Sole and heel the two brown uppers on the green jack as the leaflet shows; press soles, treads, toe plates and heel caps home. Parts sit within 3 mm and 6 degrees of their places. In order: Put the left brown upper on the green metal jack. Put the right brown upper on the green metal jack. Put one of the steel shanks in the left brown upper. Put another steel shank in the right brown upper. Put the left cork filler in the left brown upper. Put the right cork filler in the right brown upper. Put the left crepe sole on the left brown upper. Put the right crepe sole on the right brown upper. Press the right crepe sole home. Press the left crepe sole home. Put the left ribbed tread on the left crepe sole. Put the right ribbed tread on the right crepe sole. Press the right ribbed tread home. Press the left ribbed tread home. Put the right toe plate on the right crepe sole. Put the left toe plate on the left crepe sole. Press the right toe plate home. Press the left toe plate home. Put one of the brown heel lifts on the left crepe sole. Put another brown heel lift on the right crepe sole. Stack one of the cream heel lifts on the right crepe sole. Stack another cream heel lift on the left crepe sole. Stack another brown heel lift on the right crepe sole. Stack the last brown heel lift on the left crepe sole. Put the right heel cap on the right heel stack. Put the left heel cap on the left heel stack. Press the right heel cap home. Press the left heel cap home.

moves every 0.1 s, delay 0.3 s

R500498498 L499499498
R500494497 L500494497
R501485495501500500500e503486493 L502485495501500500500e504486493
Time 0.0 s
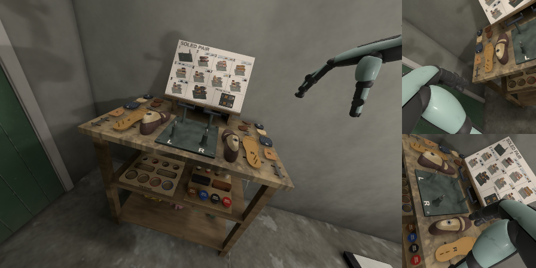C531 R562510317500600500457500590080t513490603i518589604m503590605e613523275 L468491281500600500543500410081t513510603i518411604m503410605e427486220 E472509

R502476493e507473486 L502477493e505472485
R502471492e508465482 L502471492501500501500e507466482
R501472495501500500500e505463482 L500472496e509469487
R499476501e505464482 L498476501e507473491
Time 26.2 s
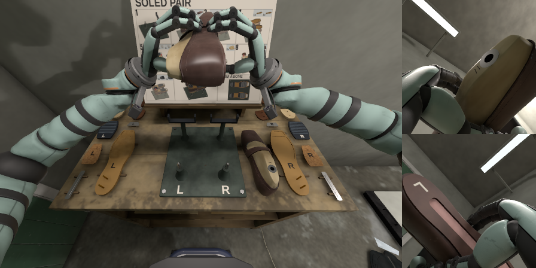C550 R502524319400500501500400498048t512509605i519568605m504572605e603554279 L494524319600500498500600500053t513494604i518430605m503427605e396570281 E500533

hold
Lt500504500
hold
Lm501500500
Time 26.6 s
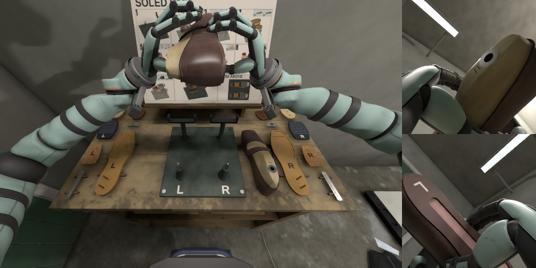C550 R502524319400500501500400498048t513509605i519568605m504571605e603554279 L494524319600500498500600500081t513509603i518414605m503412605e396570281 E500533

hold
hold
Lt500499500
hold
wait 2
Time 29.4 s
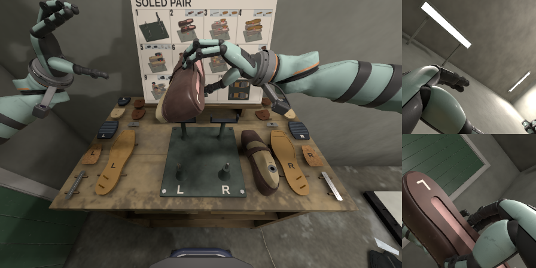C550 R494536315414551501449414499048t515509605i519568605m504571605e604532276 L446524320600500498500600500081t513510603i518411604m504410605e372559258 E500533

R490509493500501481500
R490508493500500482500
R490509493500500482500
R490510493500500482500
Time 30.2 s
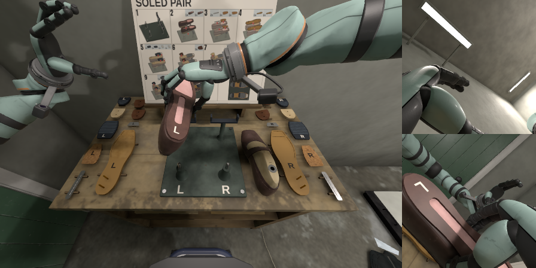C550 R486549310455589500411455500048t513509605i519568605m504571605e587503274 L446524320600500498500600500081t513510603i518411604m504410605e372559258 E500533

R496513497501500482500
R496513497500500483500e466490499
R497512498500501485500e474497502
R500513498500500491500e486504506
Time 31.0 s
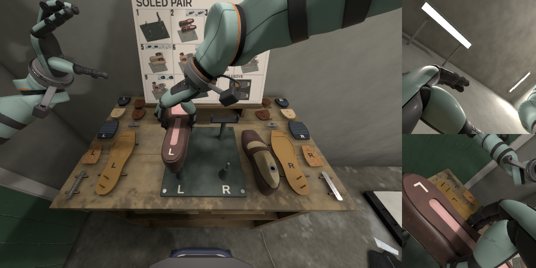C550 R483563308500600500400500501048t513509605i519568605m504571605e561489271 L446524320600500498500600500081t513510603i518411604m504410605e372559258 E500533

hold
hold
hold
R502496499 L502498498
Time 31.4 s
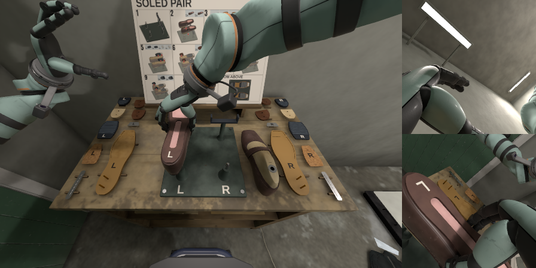C550 R483565308501600500400501501047t514510605i518568605m504571605e561490272 L446524320600500498500600500081t513510603i518411604m504410605e372559258 E500533

R503496499 L503498498
hold
hold
hold
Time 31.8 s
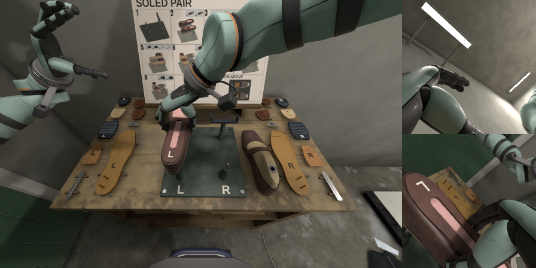C550 R483564308501600500400501501047t514510605i518568605m504571605e561490272 L446524320600500498500600500081t513510603i518411604m504410605e372559258 E500533

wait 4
R500500498502497500500
R500503498503495500500
R500503499
R501501500
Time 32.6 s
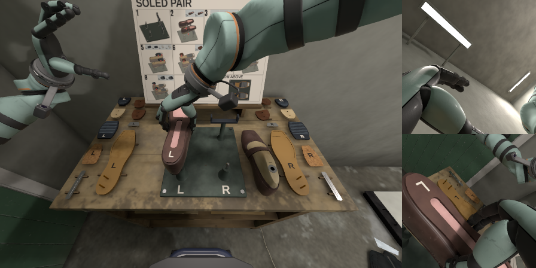C550 R483564309501600500400500501047t514510605i518568605m504571605e561490272 L446524320600500498500600500081t513510603i518411604m504410605e372560259 E500533

R502499499
R503498497
R502498496501500500500
R500498497
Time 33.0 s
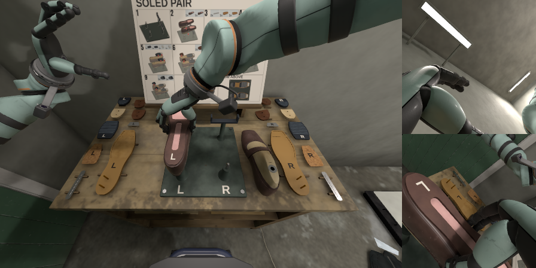C550 R483567309501600503400501497047t514510605i518568605m504571605e561491273 L446524320600500498500600500081t513510603i518411604m504410605e372560258 E500533

R499499498
R499499499
R500499500
R502499501
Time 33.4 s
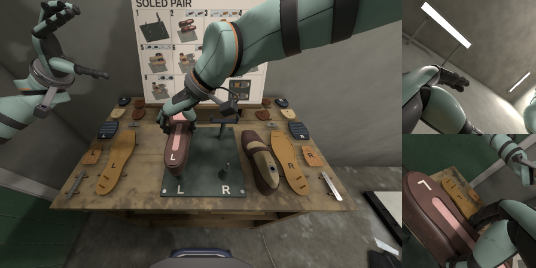C550 R483567308501600504400501497047t514510605i518569605m504571605e561491273 L446524320600500498500600500081t513510603i518411604m504410605e372560259 E500533

R502503500
R501506498
R501508497
R501508497
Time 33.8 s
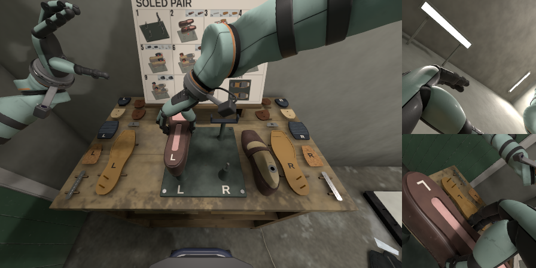C550 R483568309501600503400501497047t514510605i518569605m504571606e561492274 L446524320600500498500600500081t513510603i518411604m504410605e372560259 E500533

hold
R501499498
hold
hold
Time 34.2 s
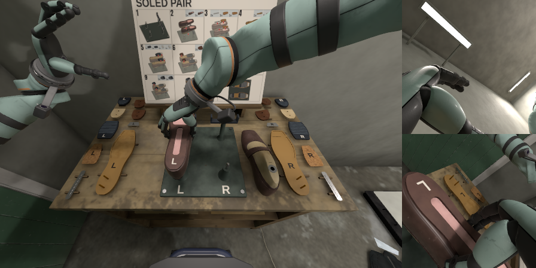C550 R483572309501600503400501497049t514509605i518569605m504572606e561493275 L446524320600500498500600500081t513510603i518411604m504410605e372560258 E500533

hold
hold
R501499500
R501500500t502544486
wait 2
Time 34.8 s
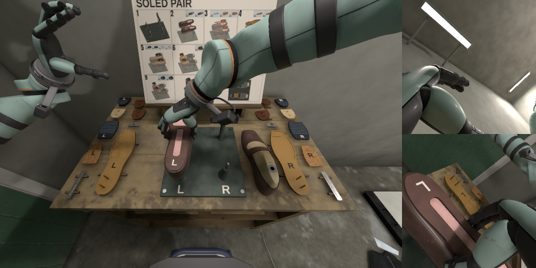C550 R483572309501600503400501497052t515507604i518570605m504573605e561493276 L446524320600500498500600500081t513510603i518411604m504410605e372560259 E500533

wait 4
R501501500500499501500
hold
R501501500499499500500
hold
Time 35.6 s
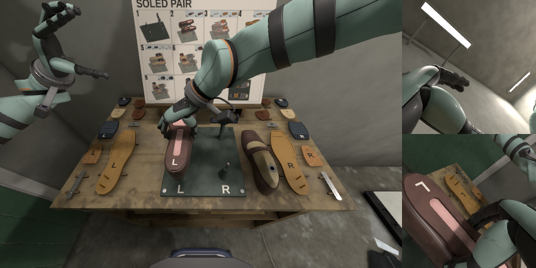C550 R483572309500600503400501497053t514506605i518570605m504573605e560494276 L446524320600500498500600500081t513510603i518411604m504410605e372560259 E500533

hold
Rt501545486i499471494 L501498499
hold
hold
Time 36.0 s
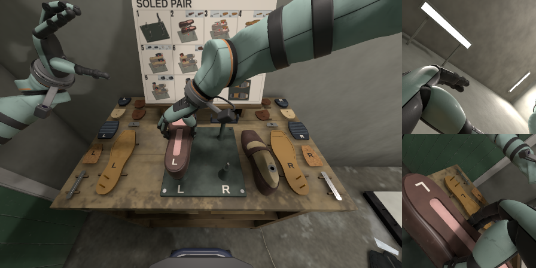C550 R483572309500600503400500496054t515506605i518571605m504574605e561494277 L446524320600500498500600500081t513510603i518411604m504410605e372560259 E500533

hold
R502501500t500533493i499479497m500487498
Rt500510500i500494500m500496500
Rt500499500i500501500m500501500
Rt500499500i500501500m500501500
Rt500499500i500501500m500501500
Rt500498500i500501500m500502500
Rt499494499i500505500m500506500
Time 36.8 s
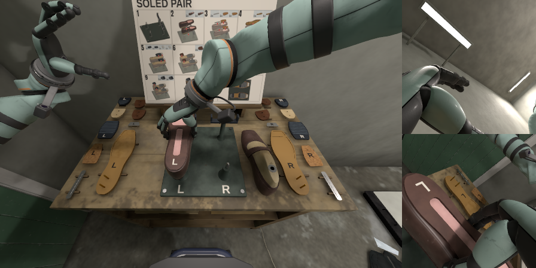C550 R483572309500600503400500495058t514504604i518573605m504576605e561495277 L446524320600500498500600500081t513510603i518411604m504410605e372560259 E500533

Rt499489499i500512500m500512500
Rt499488499i500514499m499513500
Rt499490499m499508500
Rt499495499
Rm500499500
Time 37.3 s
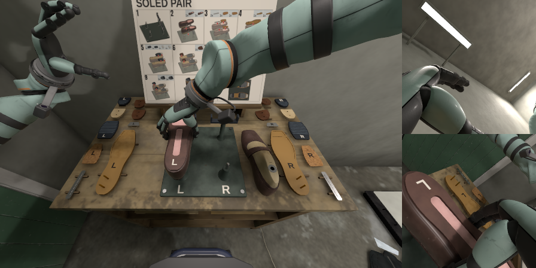C550 R483573309500600503400500495070t514498604i518580606m504582606e561495277 L446524320600500498500600500081t513510603i518411604m504410605e372560259 E500533

Rt500501500
Rt500501500
hold
hold
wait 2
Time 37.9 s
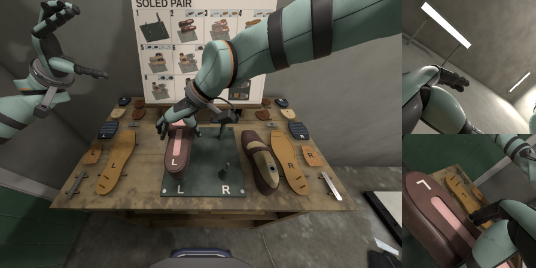C550 R483573309500600502400500495080t513490603i518590604m503589606e561495277 L446524320600500498500600500081t513510603i518411604m504410605e372560259 E500533

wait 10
R501496499
R501489499
R501481498
R501474498
R504472499
R516476497
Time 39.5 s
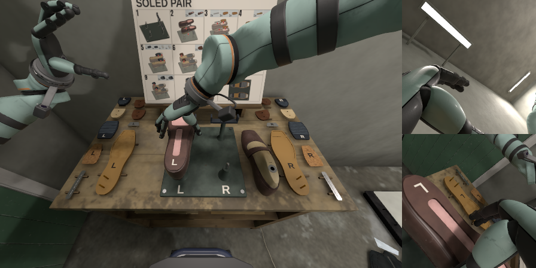C550 R483570309500600502400500495080t513490603i518590604m503589606e561494276 L446524320600500498500600500081t513510603i518411604m504410605e372560259 E500533

R529484495500501500500e530501494
R541495494e543509496
R549504493499502500500e548514495
R551506492e548516491
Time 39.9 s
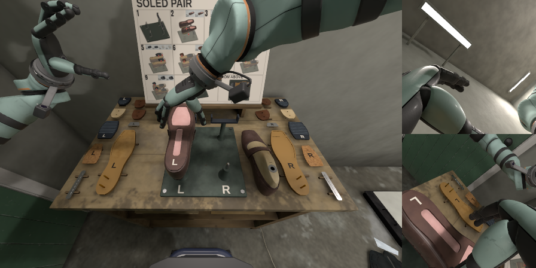C550 R487560308500600503400500496080t513490603i518590604m503589606e565490271 L446524320600500498500600500081t513510603i518411604m504410605e372560259 E500533

R551505492499501499500e547518488
R550504492499502499500e546522486
R551504492e543522482
R551506492499501500500e540524480
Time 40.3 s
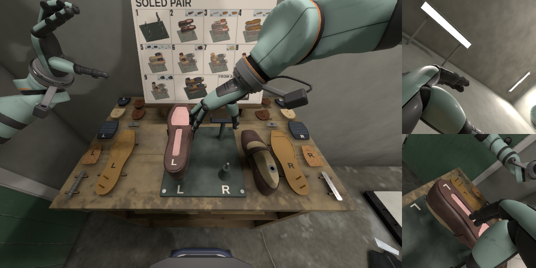C550 R508561305499600502400499498080t513490603i518590604m503589606e585494267 L446524320600500498500600500081t513510603i518411604m504410605e372559259 E500533

R550507492499501499500e536525478
R546508492499502499500
R540510493
R529507495
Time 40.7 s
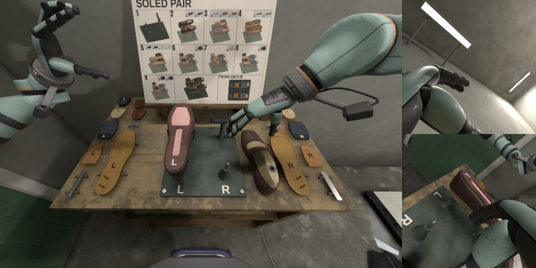C550 R529564302499600501400499501080t513490603i518590604m503589606e605504258 L446524320600500498500600500081t513510603i518411604m504410605e372560259 E500533

R519505496499501499500
R509502498
hold
R500499499
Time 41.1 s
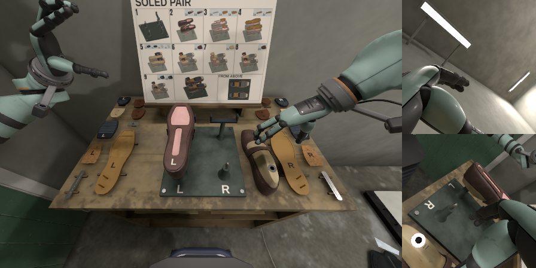C550 R545567300499600501400499503080t513490603i518590604m503589606e616512248 L446523320600500498500600500081t513510603i518411604m504410605e372559259 E500533

hold
hold
hold
hold
hold
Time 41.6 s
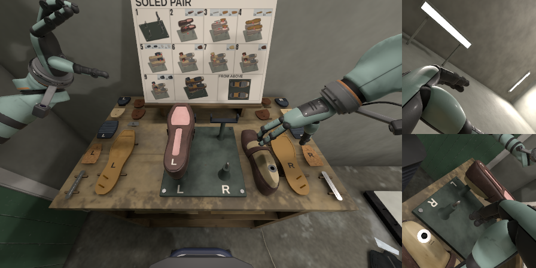C550 R546568299500600500400500503080t513490603i518590604m503589606e617513247 L446524320600500498500600500081t513510603i518411604m504410605e372559259 E500533

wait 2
R500506503500499500500
R499515507
R498524510500499500500
R498530512501499500500
R499534509501499500500
R500533504e494507517
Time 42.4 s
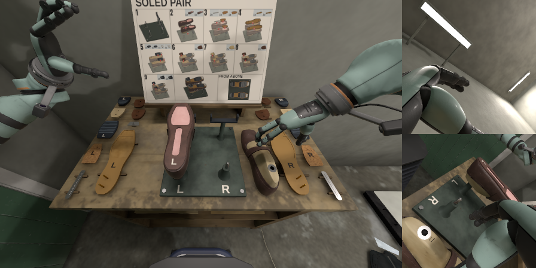C550 R546572301500600500400500502080t513490603i518590604m503589606e616513249 L446524320600500498500600500081t513510603i518411604m504410605e372559259 E500533

R501529500e495505513
R501525499
R500520499
R500515499
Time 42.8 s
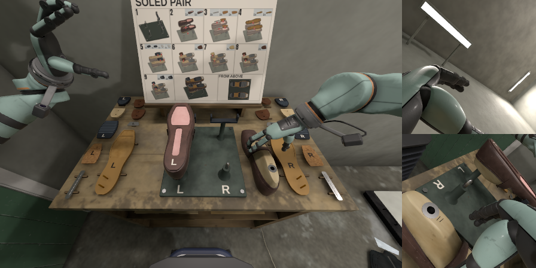C550 R545587305500600500400500501080t513490603i518590604m503589606e614516257 L446524320600500498500600500081t513510603i518411604m504410605e372559259 E500533

R500507499
hold
hold
hold
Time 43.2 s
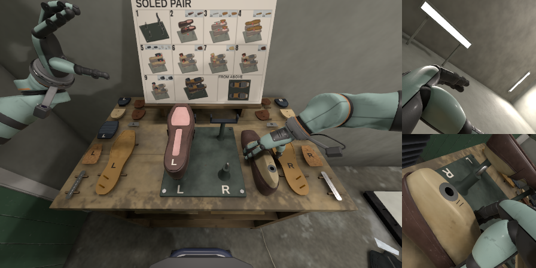C550 R545597306500600500400500501080t513490603i518590604m503589606e613519260 L446524320600500498500600500081t513510603i518411604m504410605e372560259 E500533

hold
hold
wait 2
Rt500507502i500498501m500498500
Rt500510502i500495502m500495500
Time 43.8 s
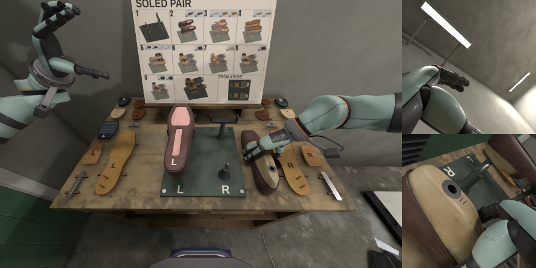C550 R545597306500600500400500501080t513490603i518590604m503589606e613519260 L446524320600500498500600500081t513510603i518411604m504410605e372560259 E500533

hold
Ri500495501m500496500
Rt500504500i500496500m500496500
Rm500496500
Rt500503500i500497500m500496500
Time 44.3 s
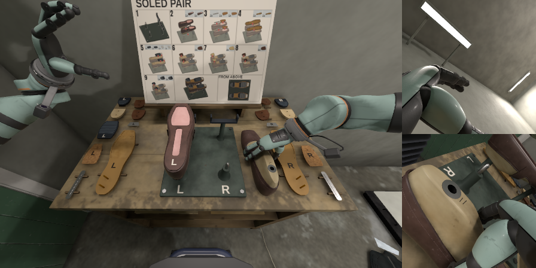C550 R545597306500600500400500501074t513499605i518585606m503585606e613519260 L446524320600500498500600500081t513510603i518411604m504410605e372560259 E500533

Rt500503500i500496500m500496500
Rt500503500i500496500m500495500
Rt500503500i500497500m500495500
Rt500503500i500497500m500495500
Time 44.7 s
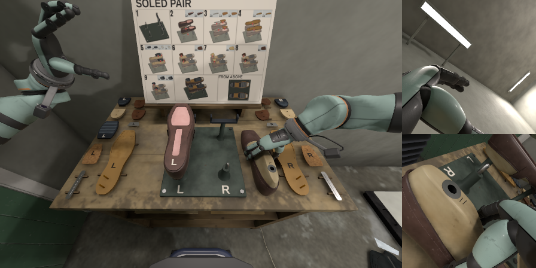C550 R545597306500600500400500501066t513502605i518581606m504581605e613519260 L446524320600500498500600500081t513510603i518411604m504410605e372560259 E500533

Rt500498500i500496500m500501500
Rm500501500
Ri500496500
Rt500498500i500496500
Rt500503500i500498500m500499500
Rt501520499i500488499m500493499
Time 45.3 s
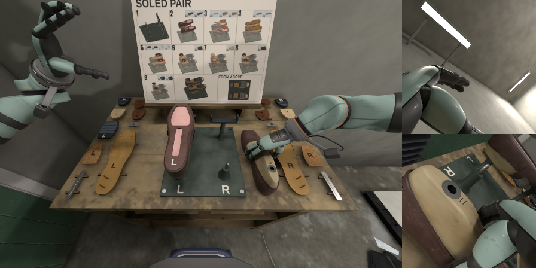C550 R545597306500600500400500501061t513502605i518574606m504578606e613519260 L446524320600500498500600500081t513510603i518411604m504410605e372560259 E500533

Rt502536494i499479497m500488498
Rt502540491i499474496m500486498
R500499499t503540490i499472494m500484498
Rt503539488i499470493m500483497
Rt503539488
Ri500472493
